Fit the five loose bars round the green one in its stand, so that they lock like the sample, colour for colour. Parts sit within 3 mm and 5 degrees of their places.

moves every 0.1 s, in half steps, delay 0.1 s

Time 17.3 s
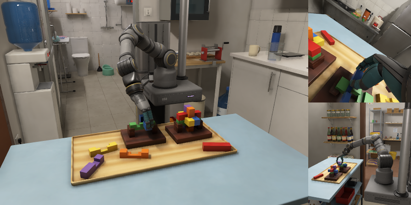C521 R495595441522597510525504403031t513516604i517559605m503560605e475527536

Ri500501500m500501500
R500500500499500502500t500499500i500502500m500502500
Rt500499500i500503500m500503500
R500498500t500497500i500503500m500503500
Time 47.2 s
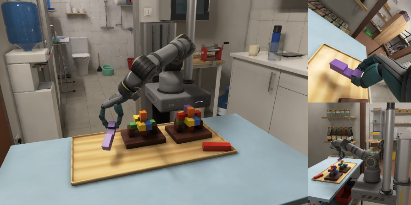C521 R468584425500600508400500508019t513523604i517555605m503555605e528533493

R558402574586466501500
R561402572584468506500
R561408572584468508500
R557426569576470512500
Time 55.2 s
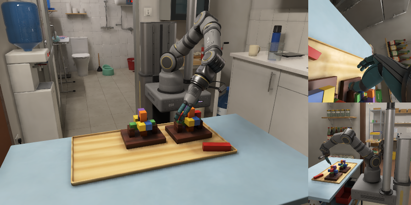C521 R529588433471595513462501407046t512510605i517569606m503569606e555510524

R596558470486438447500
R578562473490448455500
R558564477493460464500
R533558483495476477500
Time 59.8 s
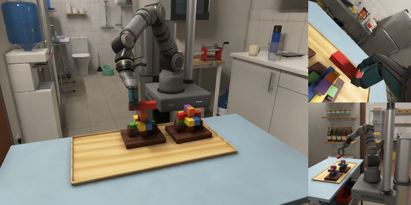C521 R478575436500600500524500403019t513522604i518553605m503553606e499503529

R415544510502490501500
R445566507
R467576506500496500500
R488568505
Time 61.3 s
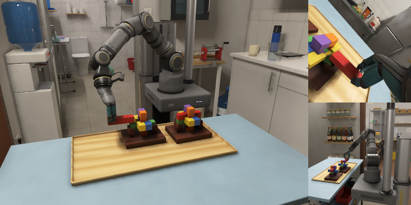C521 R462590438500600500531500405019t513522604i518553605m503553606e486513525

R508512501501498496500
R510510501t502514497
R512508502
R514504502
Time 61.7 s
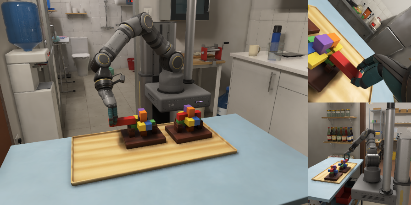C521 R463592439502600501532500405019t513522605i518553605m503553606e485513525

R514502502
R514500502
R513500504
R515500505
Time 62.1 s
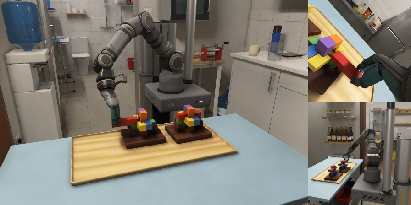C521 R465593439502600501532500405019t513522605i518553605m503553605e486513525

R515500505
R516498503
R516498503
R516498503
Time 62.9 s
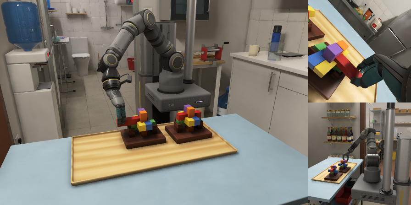C521 R470593441502600501532500405019t513522605i518553605m503553605e488510527

R515500505
R515500505
R513500504
R513500504
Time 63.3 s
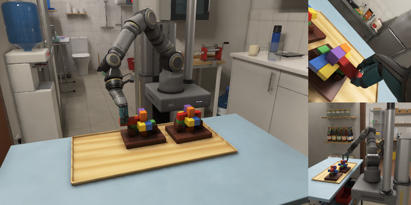C521 R472593441502600501532500405019t513522605i518553605m503553605e489509527

R514498502
R516498503
R516500503
R515500505
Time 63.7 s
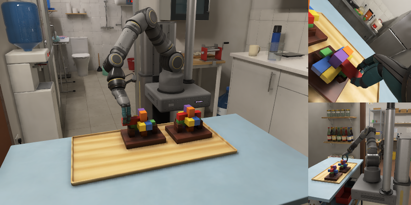C521 R474593442502600501532500405019t513522605i518553605m503553605e490508528

R513500504
R515500505
R515500505
R514500502
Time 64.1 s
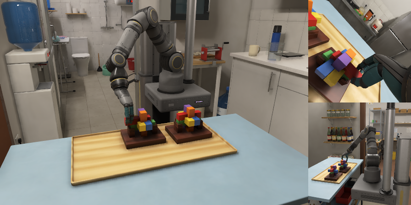C521 R477593443502600501532500405019t513522605i518553605m503553605e491507529

R514500502
R514500502
R515500505
R515500505
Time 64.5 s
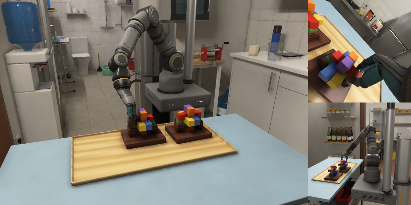C521 R479593444502600501532500405019t513522605i518553605m503553605e492506529

R513500504
R510500501
hold
hold
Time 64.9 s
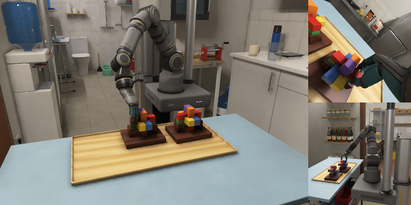C521 R481593444502600501532500405019t513522605i518553605m503553605e493505530

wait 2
R500500500501500498500t500507498i499496499m500497499
R500500500501500496500t500499500i500499500m500499500
R500500500501500498500i500501500m500501500
R500500500499500502500t500499500i500502500m500502500
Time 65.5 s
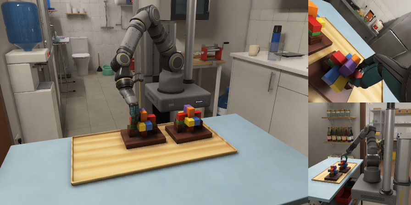C521 R481593444503600501532500405021t513520605i518554606m503553606e493506530

Rt500499500i500503500m500503500
R501498498t500498500i500503500m500503500
R501486498t500494500i500507500m500508500
R501472498t500497500m500506500
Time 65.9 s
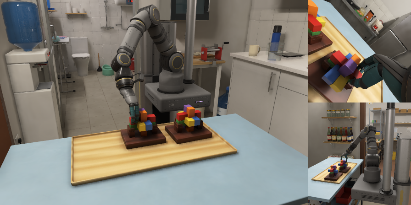C521 R481593444502600501532500405025t513519605i518557606m503556606e493505530

R500450500
R502432501
R503416505
R506408515
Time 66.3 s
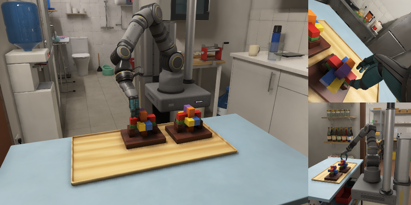C521 R481583444502600501532500405034t513516605i518562606m503562606e498502532

R510406533
R514408547
R517416552
R516426547
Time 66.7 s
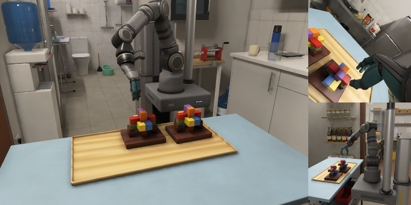C521 R482570450501600500532500405034t513516605i518562606m503562606e504498537

R511444537
R508460526
R504478514
hold
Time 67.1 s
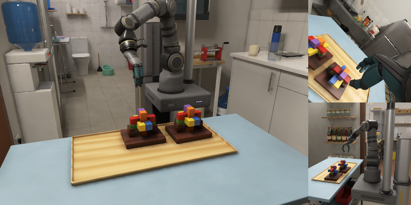C521 R484560456502600500532500405034t513516605i518562606m503562606e513495543

hold
R500500500
hold
hold
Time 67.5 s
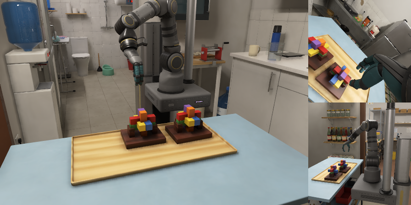C521 R485560456502600501532500405034t513516605i518562606m503562606e514495544

hold
hold
hold
hold
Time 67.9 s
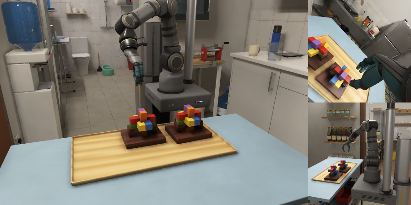C521 R485560456502600501532500405034t513516605i518562606m503562606e514495544

done
